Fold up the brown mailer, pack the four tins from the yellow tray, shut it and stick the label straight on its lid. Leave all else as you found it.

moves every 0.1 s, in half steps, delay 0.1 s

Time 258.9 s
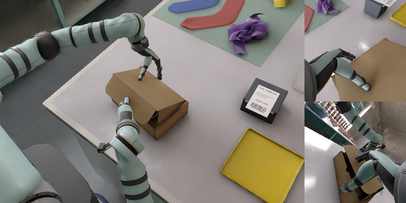C555 R468701376497590543494457590081t513490603i518589604m504590605e481719281 L488707420486574434431445453081t513511603i518413605m504410605e404668425

R509524514 Lt498503498
R513518512 Lt499503498
R512514511m499500501 L499498499501500499500t500499501
R509516508 L497498497503500494500t501498502
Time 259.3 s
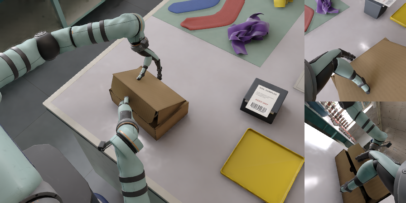C555 R469707379497591542493458590081t513490603i518589604m504590605e479720281 L488707420486574434431446453081t512513601i518413605m504410605e404668425

R506518505 L496500499505500491500t501497502
R500520500m498500500 L494502497508500488500t501497502
R497520497 L494502495509500484500
R496518496 L494504495509500484500t500496501
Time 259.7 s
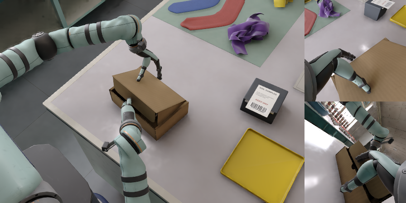C555 R470711381497591542493458590081t513490603i518589604m504589606e478721280 L487707420491578438427452451081t513513602i518413605m504410605e400670426

R497512494m498501500 L496504496508500488500
Lt499495501
Rm498502499 L498502496t498494502
Rm498503499 Lt498494502
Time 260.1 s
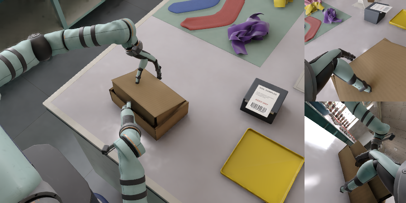C555 R469714380497591542493458590081t513490603i518589604m504588606e477721278 L487708419497581442424460449081t514513602i518413605m504410605e396672428

R500498500
hold
Rm498504499 Lt498493502
hold
Lt498493502
Rm498505499
hold
Lt497493502
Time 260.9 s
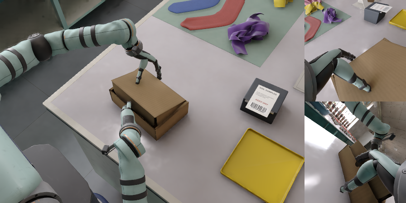C555 R469715380497591542493458590081t513490603i518589604m503588605e477721278 L487708419497581442424460449081t514512603i518413605m504410605e396672428

Rm498505499
Lt497492502
Rm498506499
R496492499 L499502499503500494500
R487486496 L497506497509500487500
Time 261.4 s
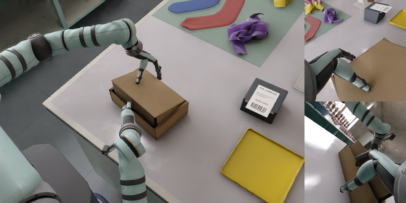C555 R469714380497591542493458590081t513490603i518589604m503590605e477721278 L487708419497581442424461449081t513511603i518413605m504410605e396672428

R480482492 L493510496513500480500
R477478484 L493510496515500478500
R477472481m501499500e489504503 L494510495513500480500
R482462484m502496500 L494508495512500481500e473534497
